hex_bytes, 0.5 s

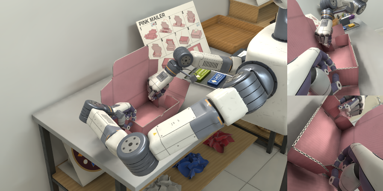R 47 926 1409, -21 95 24, -79 -2 -62, 0, tips 17 37 105, 19 51 107, 7 45 63, -10 43 56, -22 42 51. L -45 913 1213, 43 89 15, -41 34 -85, 0, tips 18 -35 106, 20 -50 107, 6 -44 64, -10 -40 58, -21 -40 53. Base. Camera 967, 0 54 84, 100 0 0

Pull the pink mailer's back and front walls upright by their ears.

800800800800800800FFF80080080080080080080080080080080080080080080075F8178E9800800800FFF80080080080C80F7EA8007F37F47F47F67FB7FA7F07E6800800800
